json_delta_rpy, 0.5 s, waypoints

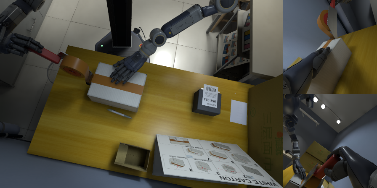R 428 -308 1018, 25 90 -36, 11 35 93, 17, tips 16 28 124, 25 60 125, 6 60 125, -11 43 56, -22 42 51. L 439 34 820, 18 -22 -96, -59 76 -29, 31, tips 55 -104 74, 27 -144 96, 4 -155 100, -18 -146 95, -40 -123 85. Base. Camera 810 31 1645, -29 8 -95, 5 100 7

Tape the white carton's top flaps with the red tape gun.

{"right": {"position": {"x": 6.3, "y": 21.7, "z": 10.5}, "rotation": {"roll": 2.0, "pitch": -0.3, "yaw": 0.2}, "grip": 0.03, "thumb": {"thumb_x": 2.3, "thumb_y": 34.0, "thumb_z": -14.0}, "index": {"index_x": -2.8, "index_y": -13.3, "index_z": -5.1}, "middle": {"middle_x": -0.7, "middle_y": -14.8, "middle_z": -8.5}, "ring": {"ring_x": -0.1, "ring_y": 0.1, "ring_z": -0.3}, "little": {"little_x": 0.7, "little_y": -0.8, "little_z": 0.8}}, "left": {"position": {"x": -1.4, "y": 1.9, "z": -7.8}, "rotation": {"roll": 2.0, "pitch": 1.8, "yaw": 0.3}, "grip": 0.16, "thumb": {"thumb_x": 0.2, "thumb_y": -0.1, "thumb_z": 0.3}, "index": {"index_x": -0.1, "index_y": 4.5, "index_z": 5.3}, "middle": {"middle_x": 0.0, "middle_y": 14.0, "middle_z": 14.0}, "ring": {"ring_x": 0.0, "ring_y": 1.0, "ring_z": 2.0}, "little": {"little_x": 0.0, "little_y": 0.1, "little_z": 0.1}}, "base": {"forward": 0.0, "left": -0.1, "turn_left": 0.0}}
